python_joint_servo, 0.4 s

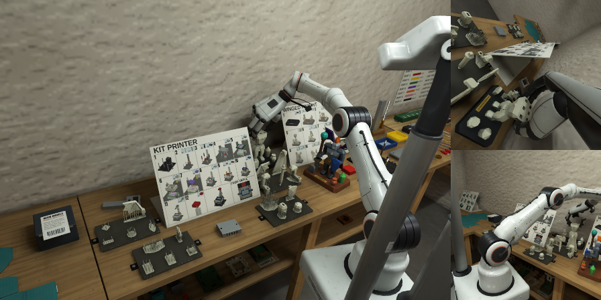R joints 0 50 46 10 103 -158, 781 148 170, 33 14 -93, -42 91 -1, 58, tips 22 27 176, 34 107 178, 9 105 178, -15 61 79, -31 59 73. Torso joints 441. Base. Camera -479 646 853, 83 -22 -51, -22 -97 6
arm.servo_j([0.002, 0.876, 0.798, 0.166, 1.793, -2.762])
arm.gripper.move(0.058)
arm.move_thumb(0.022, 0.027, 0.176)
arm.move_index(0.034, 0.107, 0.178)
arm.move_middle(0.009, 0.105, 0.178)
arm.move_ring(-0.015, 0.061, 0.079)
arm.move_little(-0.031, 0.059, 0.073)
torso.move(0.441)
base.move(0.000, 0.000, 0.000)

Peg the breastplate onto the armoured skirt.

arm.servo_j([0.002, 0.875, 0.817, 0.176, 1.774, -2.765])
arm.gripper.move(0.043)
arm.move_thumb(0.023, 0.049, 0.172)
arm.move_index(0.032, 0.095, 0.176)
arm.move_middle(0.008, 0.093, 0.175)
arm.move_ring(-0.015, 0.062, 0.079)
arm.move_little(-0.030, 0.059, 0.073)
